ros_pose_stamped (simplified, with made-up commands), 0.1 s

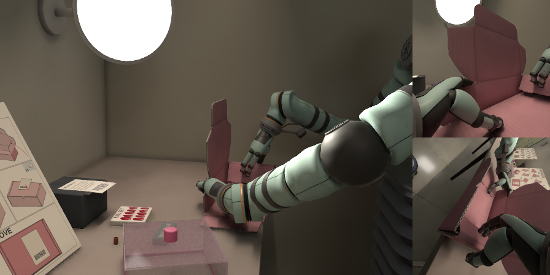R 474 -258 833, 25 -34 -91, 48 86 -19, 46, tips 13 11 105, 18 69 105, 3 71 105. L 545 -70 804, 1 -82 -57, -87 28 -41, 64, tips 20 -3 105, 18 -81 105, 3 -79 105. Base. Camera 424 883 1120, 16 -97 -17, -99 -17 3
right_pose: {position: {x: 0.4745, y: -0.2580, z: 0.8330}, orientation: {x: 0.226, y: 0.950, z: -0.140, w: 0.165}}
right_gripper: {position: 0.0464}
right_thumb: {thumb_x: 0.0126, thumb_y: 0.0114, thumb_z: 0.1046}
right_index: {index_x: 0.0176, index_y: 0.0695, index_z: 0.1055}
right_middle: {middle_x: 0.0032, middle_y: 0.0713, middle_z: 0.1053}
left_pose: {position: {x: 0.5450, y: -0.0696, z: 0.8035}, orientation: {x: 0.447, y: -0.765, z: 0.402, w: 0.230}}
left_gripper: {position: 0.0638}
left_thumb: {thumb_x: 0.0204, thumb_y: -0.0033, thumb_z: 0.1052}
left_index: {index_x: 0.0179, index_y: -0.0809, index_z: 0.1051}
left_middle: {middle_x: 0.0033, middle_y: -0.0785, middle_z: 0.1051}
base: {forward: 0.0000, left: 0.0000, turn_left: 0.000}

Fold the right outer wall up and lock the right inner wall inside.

right_pose: {position: {x: 0.4779, y: -0.2585, z: 0.8307}, orientation: {x: 0.194, y: 0.953, z: -0.136, w: 0.188}}
right_gripper: {position: 0.0452}
right_thumb: {thumb_x: 0.0126, thumb_y: 0.0149, thumb_z: 0.1046}
right_index: {index_x: 0.0176, index_y: 0.0722, index_z: 0.1054}
right_middle: {middle_x: 0.0032, middle_y: 0.0740, middle_z: 0.1053}
left_pose: {position: {x: 0.5430, y: -0.0706, z: 0.7960}, orientation: {x: 0.446, y: -0.763, z: 0.405, w: 0.235}}
left_gripper: {position: 0.0672}
left_thumb: {thumb_x: 0.0124, thumb_y: 0.0005, thumb_z: 0.1047}
left_index: {index_x: 0.0179, index_y: -0.0798, index_z: 0.1053}
left_middle: {middle_x: 0.0033, middle_y: -0.0782, middle_z: 0.1051}
base: {forward: -0.0001, left: 0.0000, turn_left: 0.000}
